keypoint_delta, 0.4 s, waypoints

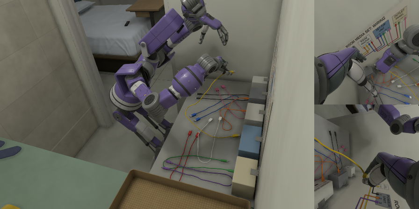R 261 678 1047, 75 65 11, -12 -4 99, 3, tips 13 34 124, 16 59 125, 7 45 63, -10 43 56. L 193 533 1106, 0 100 0, -92 0 38, 96, tips 15 12 123, 21 -106 124, 4 -106 125, -13 -107 122. Base. Camera 1015, -9 62 78, 99 15 0

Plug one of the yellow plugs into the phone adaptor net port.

R518512597501498486505498478t503516495i503484494m500500500r500499501 L500500500500500500500500500 B500500500
